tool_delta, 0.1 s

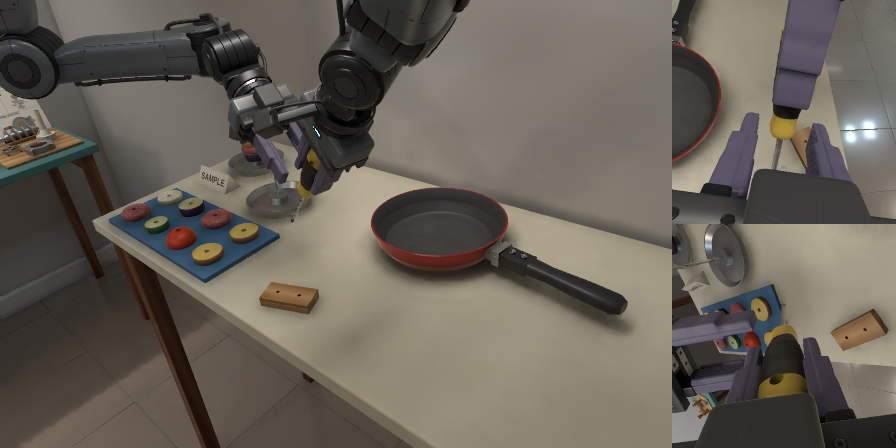R -62 279 616, -36 77 53, 44 64 -63, 33. L -90 286 658, 43 64 -63, -83 0 -56, 42. Base. Camera 475, -6 51 86, 99 12 0

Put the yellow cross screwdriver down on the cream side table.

R500500500500500500490 L500500524500500500500 B500500500
